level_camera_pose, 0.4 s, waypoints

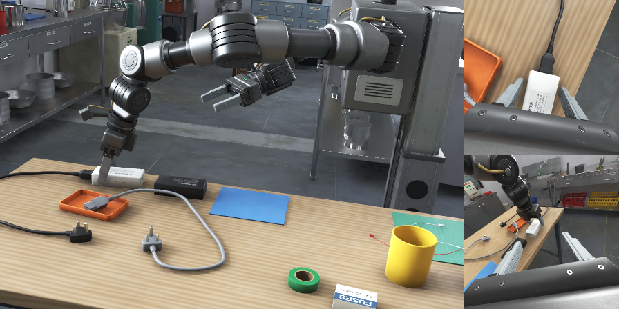R -26 377 1346, -86 34 -39, -41 0 91, 80. L -272 526 1188, -28 96 2, 4 -1 100, 72. Camera 555, 3 36 93, 100 -7 0
R493594587414534461459500591080 L432632547472596502504499600072

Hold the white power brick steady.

R493594586 L435612547472596502504499600072
